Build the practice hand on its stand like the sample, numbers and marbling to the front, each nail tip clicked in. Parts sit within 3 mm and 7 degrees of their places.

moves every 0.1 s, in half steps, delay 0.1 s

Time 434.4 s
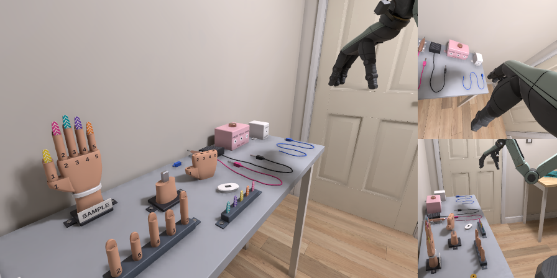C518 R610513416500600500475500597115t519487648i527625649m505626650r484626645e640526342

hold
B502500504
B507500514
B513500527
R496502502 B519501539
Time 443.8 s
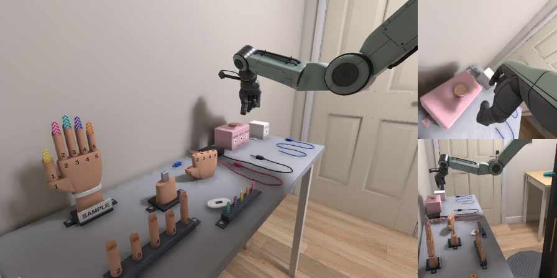C518 R542550480500600499542501591030t521522628i522590630m508553590r487548580e591505390

hold
R498498496
hold
hold
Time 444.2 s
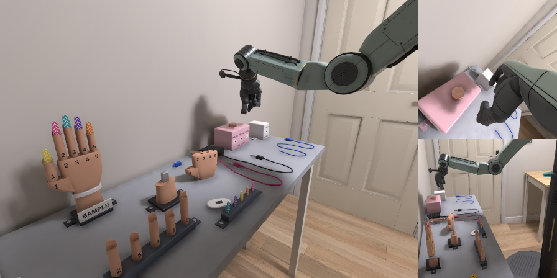C518 R542549482500600500543500590030t521522628i522590630m508553590r487548580e591505390

R498500493500494500500 B500500500
R494500481500486500500
R490500470500478500500
R486500465500472500500
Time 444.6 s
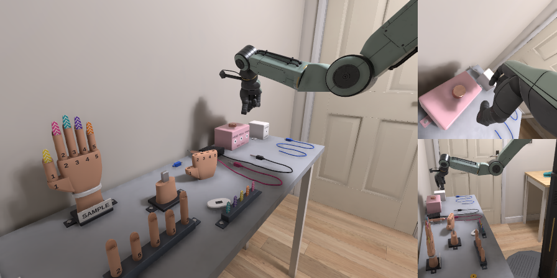C518 R542550480500600500539500592030t521522628i522590630m508553590r487548580e592507389

R486502459500466500500
R482502457500464500500
R484502455500464500500
R484502455500464500500
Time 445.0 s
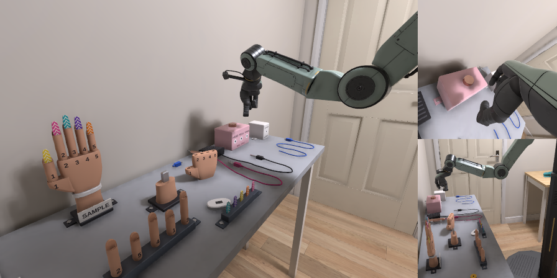C518 R539550471500600500515500599030t521522628i522590630m508553590r487548580e597514381

R484502455499464502500
R484502455499464502500
R484504455499464502500
R485504456500466500500
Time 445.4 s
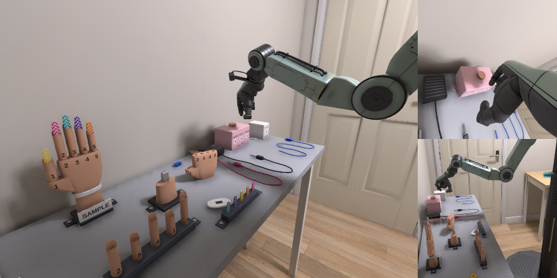C518 R535550461500600500487500599030t521522628i522590630m508553590r487548580e603519375

R484502458500466500500
R484502455497464500500
R484502455497464500500
R484502458500464500500
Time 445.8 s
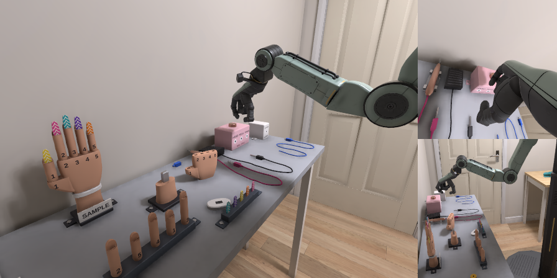C518 R531551451500600500460500592030t521522628i522590630m508553590r487548580e607522370

R484502455500464500500
R484502455499464502500
R484502455499464502500
R484502455497464500500
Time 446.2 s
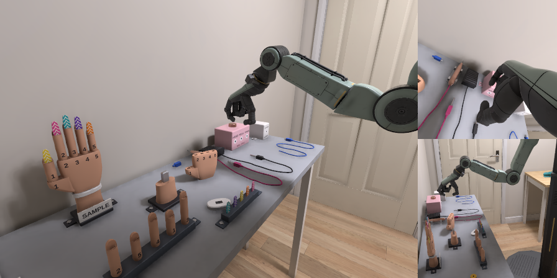C518 R528551443501600501439500579030t521522628i522590630m508553590r487548580e610524366

R482502457497464500500
R484502458500466500500
R485502456500466500500
R484502455499464502500
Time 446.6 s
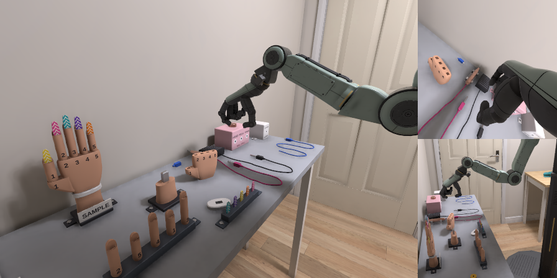C518 R525552433500600500420500560030t521522628i522590630m508553590r487548580e612525364

R484502455497464500500
R485502456497464500500
R482502457499464502500
R484504455500464500500
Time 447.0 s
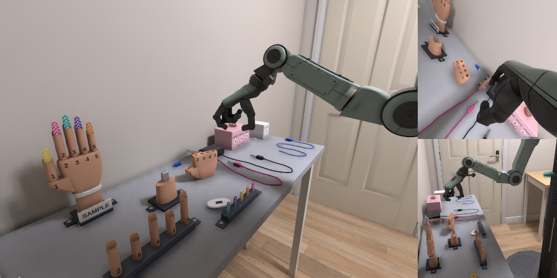C518 R521552421500600500405500532030t521522628i522590630m508553590r487548580e612525363

R484502455500464500500
R484502455498464499500
R484502455498466499500
R482502457497466500500
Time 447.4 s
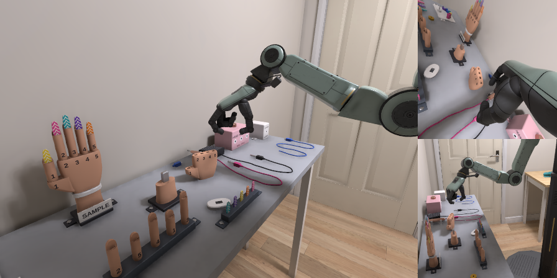C518 R517553411500600501400500505030t521522628i522590630m508553590r487548580e610525363

R482500457499464502500
R485500456499464502500
R485502456498464499500
R484502455498464499500
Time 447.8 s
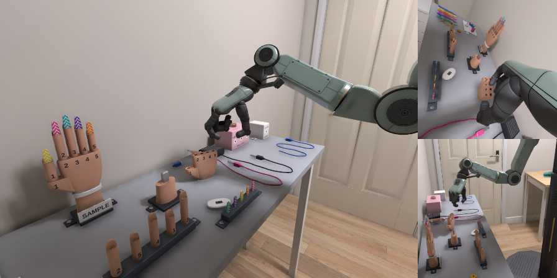C518 R514553401500600501403500477030t521522628i522590630m508553590r487548580e607524364

R482502457500464500500
R482502457500464500500
R484502455497464500500
R484502458497466500500
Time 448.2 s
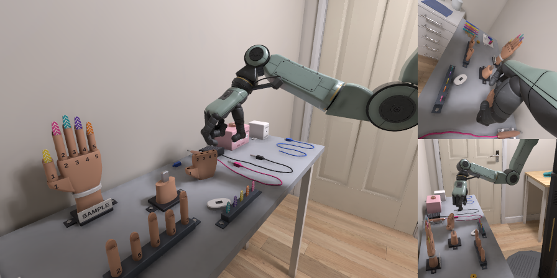C518 R510554392500600501413501451030t521522628i522590630m508553590r487548580e602522365

R487506460500466500500
R488508463500464500500
R487512468498464499500
R489514472498466499500
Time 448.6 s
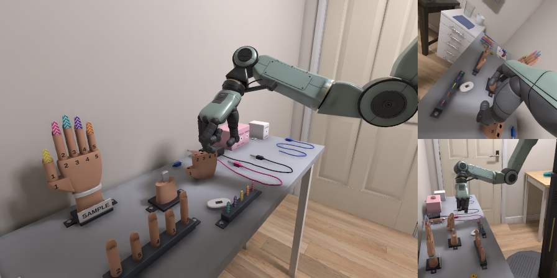C518 R507555382500600501429500429030t521522628i522590630m508553590r487548580e596519365

R491518476499468502500
R493520480499468502500
R495524484500470500500
R495526486500470500500
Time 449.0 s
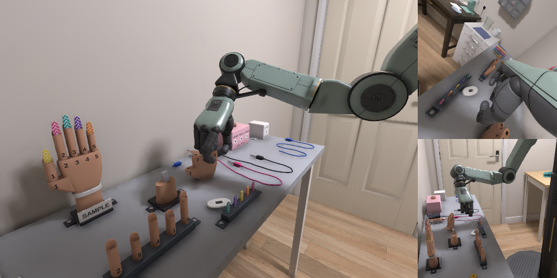C518 R505559377500600500450500413030t521522628i522590630m508553590r487548580e590516366

R497530490500470500500
R496534495500470500500
R500538497500470500500
R500538500500472500500
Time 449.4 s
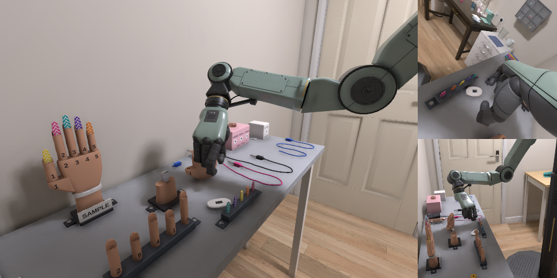C518 R504566375500600500472500404030t521522628i522590630m508553590r487548580e584512367

R500538500500472500500
R499538502500470500500
R500536500500472500500
R500532500502476501500
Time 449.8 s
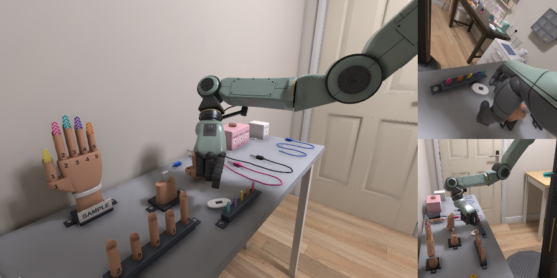C518 R504575374500600500494500400030t521522628i522590630m508553590r487548580e577506369

R500530500502486501500
R500526500
R503514500500498500500
R500504500
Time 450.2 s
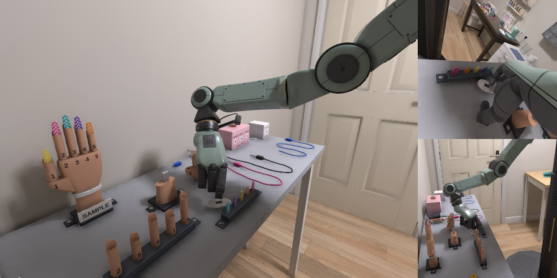C518 R504582374500600500506500400030t521522628i522590630m508553590r487548580e572502371

hold
hold
hold
R503504500
R503508500
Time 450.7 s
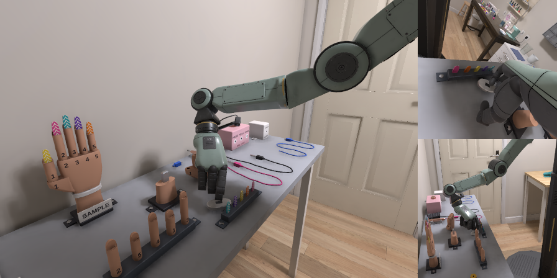C518 R504582374500600500506500400030t521522628i522590630m508553590r487548580e572501371

R501512498
R501510498
R500510500
R500512500
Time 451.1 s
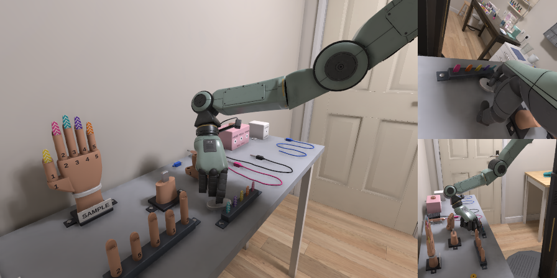C518 R504584374500600500506500400030t521522628i522590630m508553590r487548580e571501371

hold
R500504500
hold
Ri499501501
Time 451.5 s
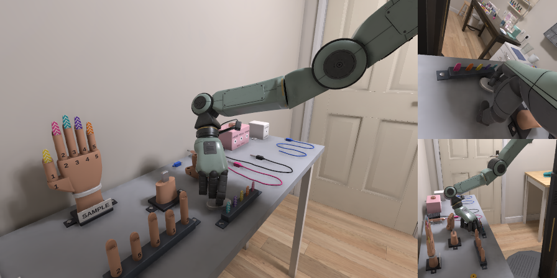C518 R504586374500600500506500400030t521522628i522589629m508553590r487548580e571500371

Ri499501502
R498504509
R493504520
R490506527
R490506530
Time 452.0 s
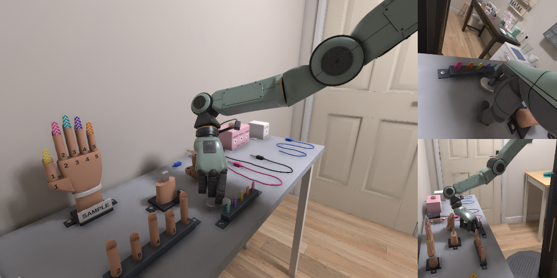C518 R503586376500600500507500400030t521522628i522590630m508553590r487548580e569497373

R493500522
R497492510
R500486503
R502484501
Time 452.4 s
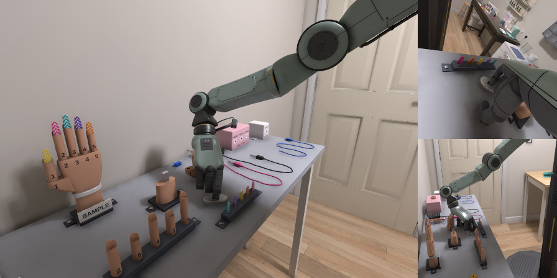C518 R502585380500600500506500400030t522522628i522591631m508553590r487548580e565491377

R500490500i500499499
R500496500
hold
hold
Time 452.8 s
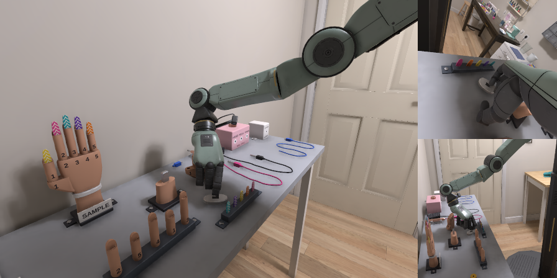C518 R502583380500600500506500400030t522522628i522590630m508553590r487548580e567494375

R500500497
R501498486
R500498473500498500500
R502500464
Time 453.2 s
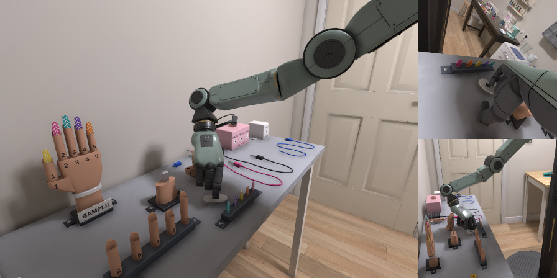C518 R502583379500600500506500400030t521522628i522590630m508553590r487548580e568496374

R502502464500498500500
R501508476
R500512490
R500510497
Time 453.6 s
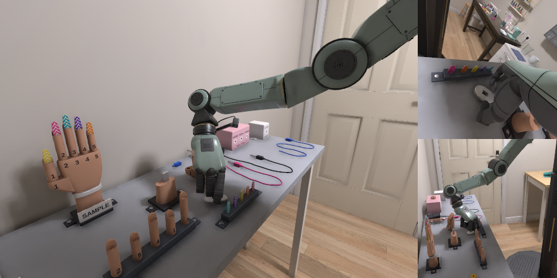C518 R502583372500600500508500400030t521522628i522590630m508553590r487548580e570500370

hold
hold
hold
R500502500
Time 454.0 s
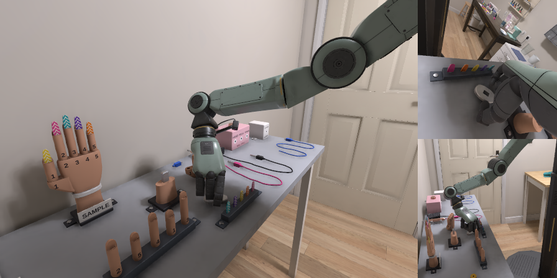C518 R502585371500600500508500400030t521522628i522590630m508553590r487548580e569499370

R500508500
R500510500
R500510500
R500510500
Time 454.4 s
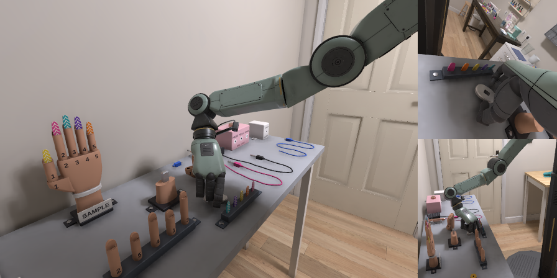C518 R502586371500600500508500400030t521522628i522590630m508553590r487548580e569498370

R502510501
R502510501
R500508500
R500506500
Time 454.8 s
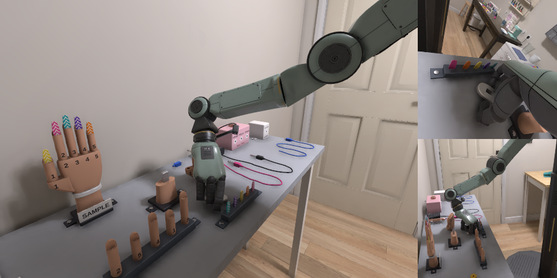C518 R502588371500600500508500400030t521522628i522590630m508553590r487548580e567497371

hold
Ri500501501
hold
Rt501504500i500497501
Rt501505500i500496501
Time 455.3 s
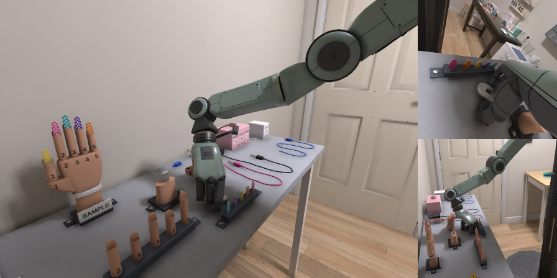C518 R502589371500600500508500400030t521522628i522589629m508553590r487548580e567496371

Ri500496501
Rt500504500i500496501
Rt500503500i500496501
Rt500503500i500496501
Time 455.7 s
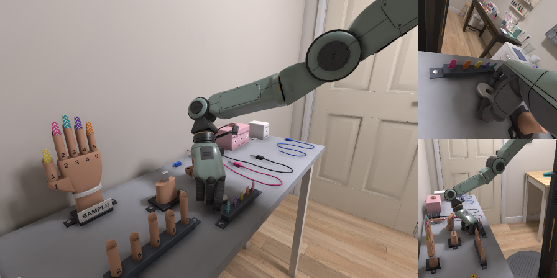C518 R502588371500600500508500400022t522528628i522585630m508553590r487548580e567496371

Rt500503500i500496501
Rt500499500i500499500r500500499
Rt500501499i500497499m500500497r500500497
Rt501504498i501495498m500499496r500500496
R502498501i501496499m500500496r500500496
R502484501500504500500t501505499i501495500m500500496r500500496
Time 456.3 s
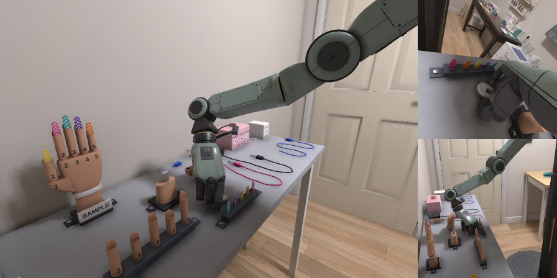C518 R502589371500600500508500400019t522530628i523582629m508552586r487548576e567496371

R500472500500512500500t500505499m500500496r500500497
R500468500500522500500i500494499m500500496r500500497
R503466500500530500500t500506499m500500496r500501497
R502464501500534500500
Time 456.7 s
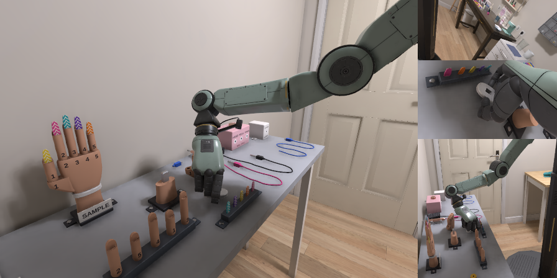C518 R502583372500600500496500400018t522530628i523582630m508552581r487548572e573503369

R500462500500536500500i501494498m500500496r500501497
R500462500500536500500
R501462498500536500500
R501462498500536500500m500502498r500502498
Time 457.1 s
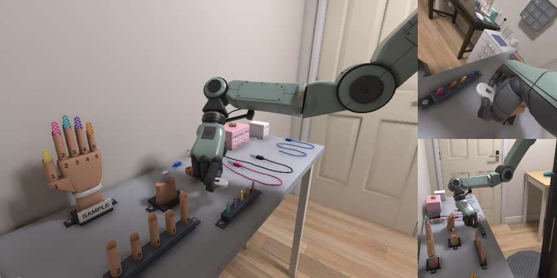C518 R502574372500600500469500405018t522530629i523582630m508552577r487550569e584512366

R500462500498536499500
R500462500498536499500
R499464502500536500500
R497466500500536500500
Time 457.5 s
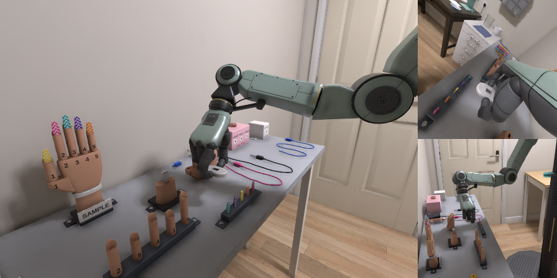C518 R502566371500600500444500417019t522530629i523582630m508554575r487552567e591517363

R494468501499536502500
R493474500500534500500
R490476500500534500500
R484476501500536500500
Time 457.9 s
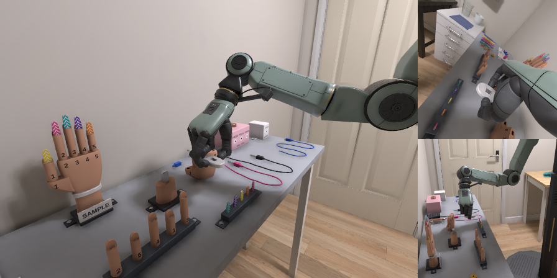C518 R501559371500600500423500436019t522530629i523582630m508554575r487552567e596520360

R479478502502536501500
R474484501502536501500
R469490502500536500500
R464496501500536500500
